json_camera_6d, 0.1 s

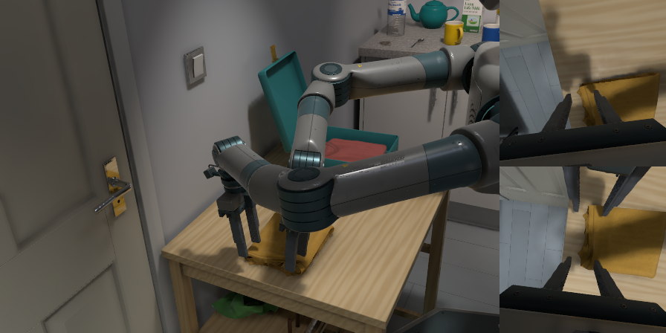R 113 224 1282, -4 85 52, 50 -44 75, 55. L -1 200 1344, 17 90 41, 49 -44 75, 55. Base. Camera 858, -7 -88 -47
{"right": {"position": [0.113, 0.224, 1.282], "rotation": [-0.867, -0.288, 0.406, 0.496, -0.438, 0.749], "gripper": 0.055}, "left": {"position": [-0.001, 0.200, 1.344], "rotation": [-0.851, -0.071, 0.520, 0.495, -0.439, 0.750], "gripper": 0.055}, "base": [0.000, 0.000, 0.000]}

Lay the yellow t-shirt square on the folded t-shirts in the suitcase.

{"right": {"position": [0.114, 0.231, 1.286], "rotation": [-0.869, -0.284, 0.405, 0.494, -0.460, 0.738], "gripper": 0.057}, "left": {"position": [0.000, 0.207, 1.348], "rotation": [-0.849, -0.070, 0.523, 0.493, -0.461, 0.738], "gripper": 0.055}, "base": [0.000, 0.000, 0.000]}
